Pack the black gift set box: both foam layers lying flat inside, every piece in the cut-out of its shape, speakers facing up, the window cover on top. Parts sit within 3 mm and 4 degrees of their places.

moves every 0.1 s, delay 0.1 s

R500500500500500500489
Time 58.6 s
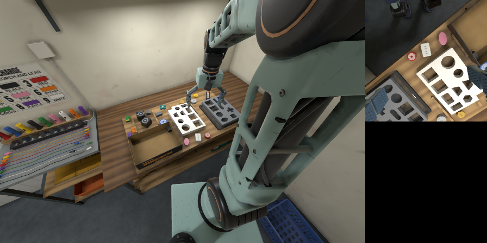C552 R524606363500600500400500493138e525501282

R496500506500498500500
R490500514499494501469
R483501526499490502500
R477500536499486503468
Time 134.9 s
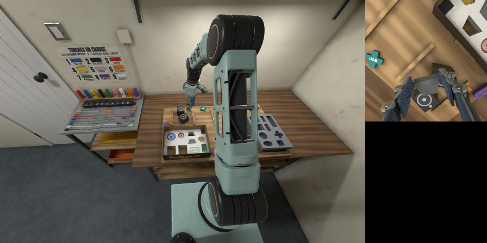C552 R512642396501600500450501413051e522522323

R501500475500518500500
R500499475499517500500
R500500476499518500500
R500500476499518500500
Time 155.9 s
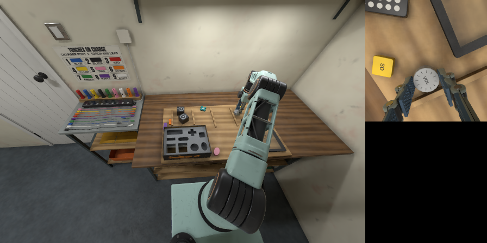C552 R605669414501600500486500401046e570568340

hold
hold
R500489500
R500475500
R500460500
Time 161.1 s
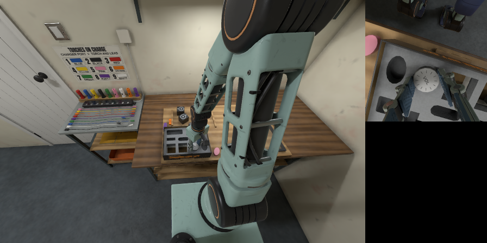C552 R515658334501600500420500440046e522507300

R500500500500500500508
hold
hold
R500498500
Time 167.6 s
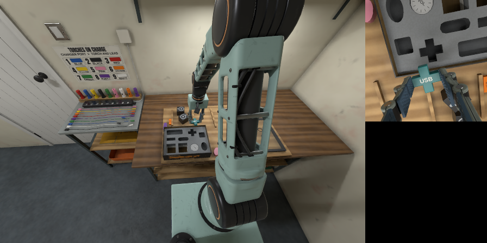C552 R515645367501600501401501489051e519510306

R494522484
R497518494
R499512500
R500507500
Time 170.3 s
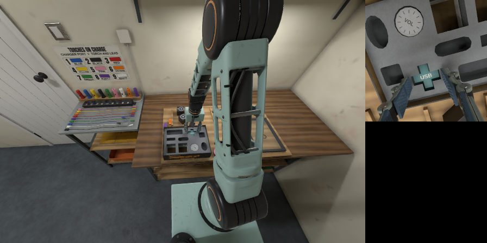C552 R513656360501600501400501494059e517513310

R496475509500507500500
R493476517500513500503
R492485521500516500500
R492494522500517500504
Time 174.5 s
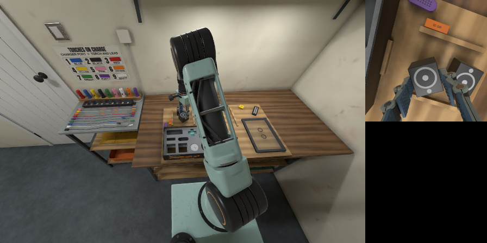C552 R499653396500600500439500579051e502530325

R500453490500495500500
R500461480499491500500
R499476470499487500500
R499491464499484500500
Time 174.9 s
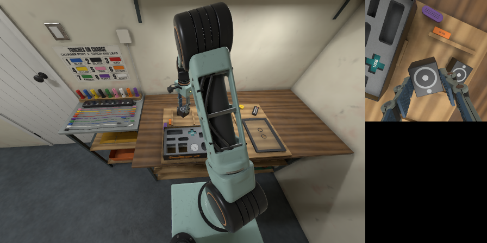C552 R499636388500600500430500571051e506518314

R499498462499482499500
R499499461499482500500
R499500461499483500500
R499500461500483500500
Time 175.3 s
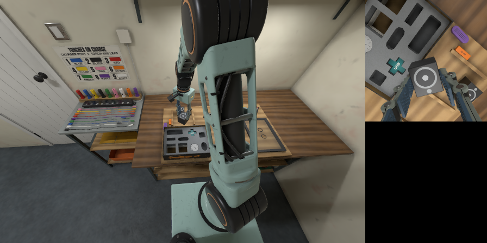C552 R499636371500600500413500550051e510510303

R499500462500483500500
R499499462499483500500
R499499462499483500500
R499500461499483499500
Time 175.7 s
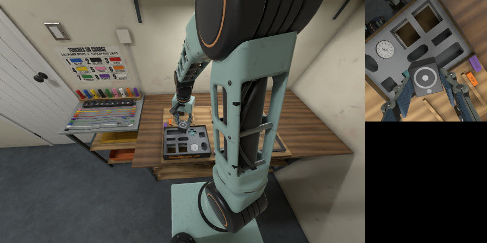C552 R498636354500600501403500525051e514505292

R500500462499482499500
R500503463499483500500
R499512467499486500500
R499520474499489500500
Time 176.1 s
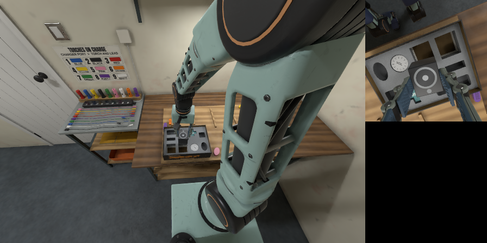C552 R497638338501600501400501500051e517502283

R499521485499493500500
R500517494
R500511499
R500506500
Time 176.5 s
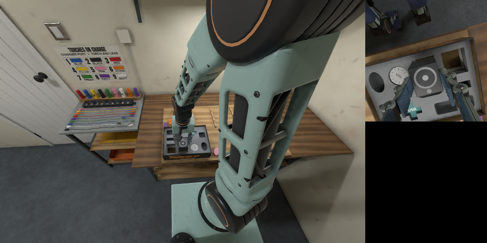C552 R497646334501600500400501494051e515503287

R500502500
R501501500
hold
hold
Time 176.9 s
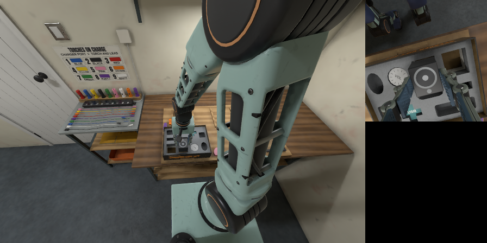C552 R498647334500600500400500494051e515503288

hold
R500500500
R500501501
R500502501
R500503500
R500503500
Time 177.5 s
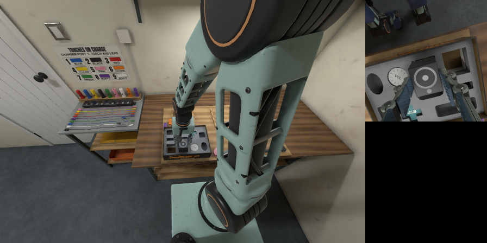C552 R498648334501600500400501494051e514504289

R500504500
R500505500
R500505500
R500505500
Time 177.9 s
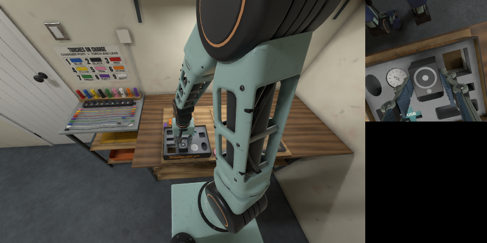C552 R498650334501600500400501494051e513505291

R500504500
R500504500
R500505499
R500505499
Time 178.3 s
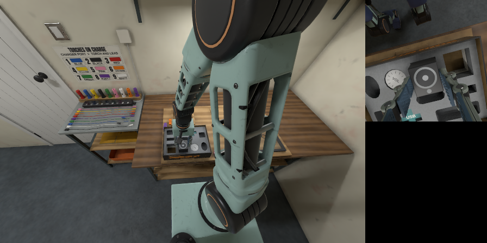C552 R498652334501600500400501494051e512505293

R500505500
R500505500
R500504500
R500504500
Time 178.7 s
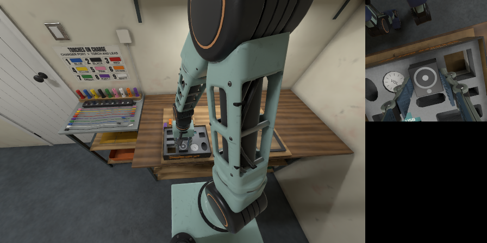C552 R498654334501600500400501494051e511506295

R500505500
R500505501
R500504500
R500504500
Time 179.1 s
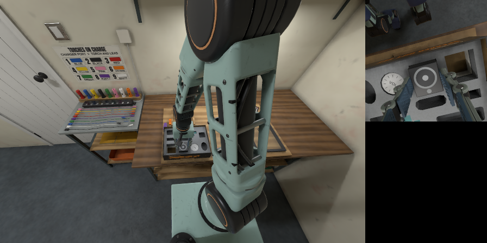C552 R498656334500600500400500494051e510508297

R500505500
hold
hold
hold
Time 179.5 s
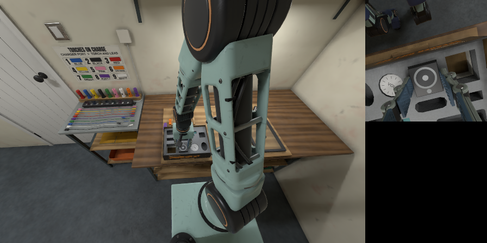C552 R497658334500600500400500494051e510508299

R500500500500500500510
R500500500500500500508
hold
hold
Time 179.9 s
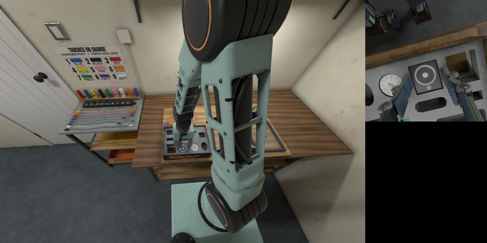C552 R497658334500600500400500494059e510508299

R500498500
R500490500
R498481502500500500497
R491474512
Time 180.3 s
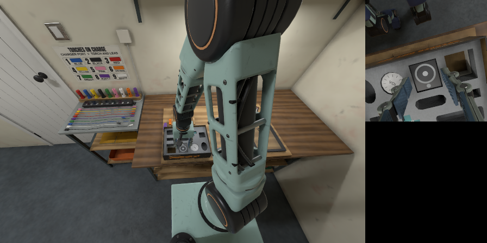C552 R497653335500600500400500494056e512506294

R484474524500501499496
R477483534500502499500e488505506
R473495539499502500497e481512520
R471501542500502500500
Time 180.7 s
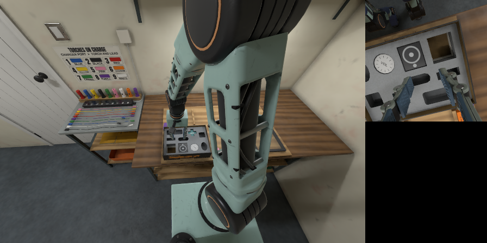C552 R488646348501600499400501496049e508508296

R472501543501502500496
R472500542501502501500
R471500542500502501496
R472502541500502501500
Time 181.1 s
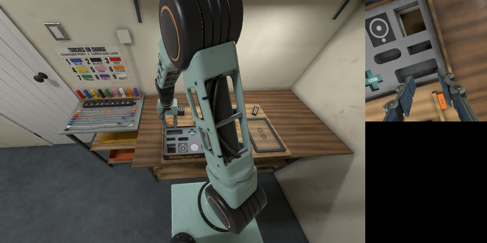C552 R476646367501600499400501499040e500516308

R473506539501502501500
R479520530502502500500
R486533520
R494535510501501501500
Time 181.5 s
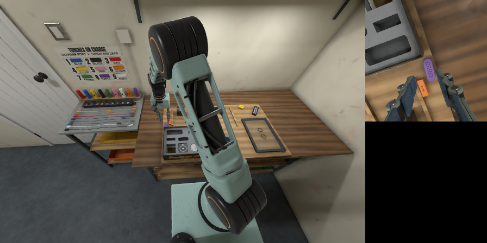C552 R466654380502600499400502502041e492528318

R499528503
R500519500
R500511499
R500505499
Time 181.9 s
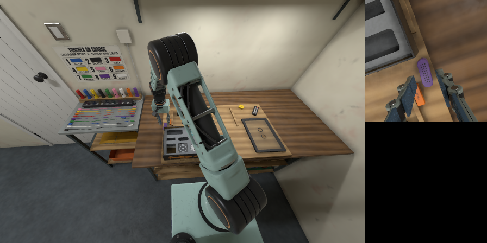C552 R466663381501600500400501502041e491533322

hold
hold
R500500500
R500501500
R501508499
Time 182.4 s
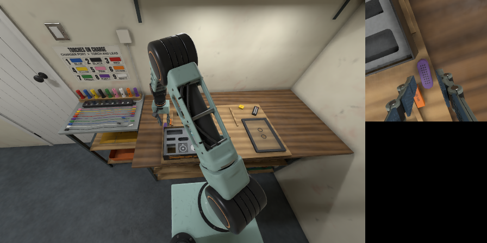C552 R466664381500600500400500502041e491533322

R501514498
R501514499
R501510500
R500505500
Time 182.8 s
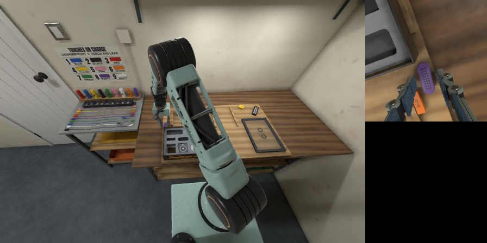C552 R466669380501600500400501502041e490536324

hold
R500500500
R500500500500500500474
hold
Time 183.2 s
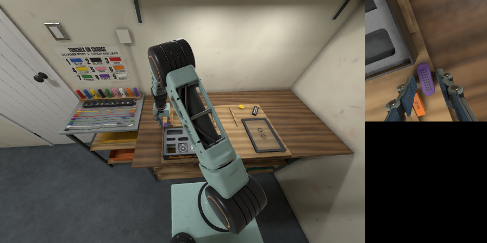C552 R466670380500600500400500502039e490536324

hold
hold
hold
hold
